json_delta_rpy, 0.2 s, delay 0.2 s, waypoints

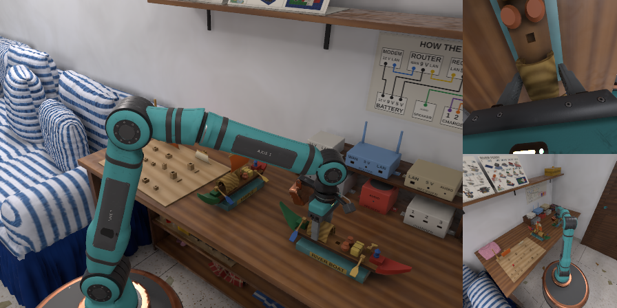R 530 -523 855, 0 0 -100, -100 -5 0, 65. Base. Camera -299 -938 1609, 63 61 -48, 69 -73 -1

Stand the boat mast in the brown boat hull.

{"arm": {"position": {"x": 0.6, "y": 4.6, "z": 48.0}, "rotation": {"roll": -0.1, "pitch": -0.1, "yaw": 0.1}}, "base": {"forward": 0.0, "left": 0.2, "turn_left": 0.0}}
